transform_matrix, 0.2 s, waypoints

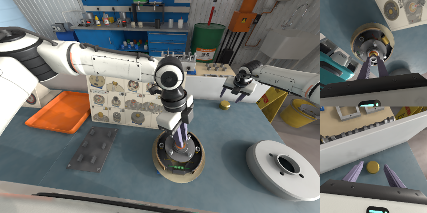R 693 -370 82, 35 -20 -91, -49 -87 0, 80. L 334 -51 165, -14 -24 -96, 86 -50 1, 23. Base. Head 6 47. Camera 149 9 538, 68 7 -73, 11 -99 0
right matrix: 0.794 -0.495 0.354 0.693 -0.452 -0.869 -0.201 -0.370 0.407 -0.001 -0.913 0.082; gripper: 0.080
left matrix: 0.484 0.865 -0.135 0.334 0.830 -0.502 -0.244 -0.051 -0.279 0.006 -0.960 0.165; gripper: 0.023
base: 0.000 0.000 0.000
head: 0.109 0.820

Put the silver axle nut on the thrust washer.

right matrix: 0.794 -0.495 0.353 0.693 -0.453 -0.869 -0.199 -0.370 0.405 -0.002 -0.914 0.082
left matrix: 0.484 0.865 -0.135 0.334 0.830 -0.503 -0.243 -0.051 -0.278 0.005 -0.961 0.160; gripper: 0.000
head: 0.119 0.811
